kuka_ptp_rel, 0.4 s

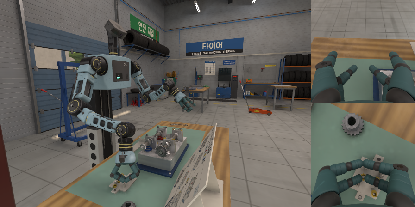R joints 4 32 -6 79 14 -73 158, 446 -465 25, 15 -31 -94, -90 -43 0, 0, tips 19 -7 109, 19 7 108, -19 10 109, -19 -9 109. L joints 23 10 -31 102 -5 -79 123, 593 113 245, 70 3 -71, 2 -100 -2, 112, tips 19 66 131, 19 -66 131, -19 -22 132, -19 23 131. Torso joints 866. Base. Camera 806 -949 463, -40 90 -17, 91 41 -1

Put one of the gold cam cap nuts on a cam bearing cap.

R: PTP_REL {A1 -5.81, A2 11.00, A3 -1.32, A4 12.15, A5 15.77, A6 5.06, A7 -27.55}
R: SET_thumb({thumb_x 0.0, thumb_y 1.8, thumb_z -2.5})
R: SET_index({index_x 0.0, index_y -3.4, index_z -2.2})
R: SET_middle({middle_x 0.0, middle_y -3.0, middle_z -2.3})
R: SET_ring({ring_x 0.0, ring_y 3.1, ring_z -2.3})
L: PTP_REL {A1 0.04, A2 -0.03, A3 -0.01, A4 -0.06, A5 0.00, A6 0.00, A7 -0.01}
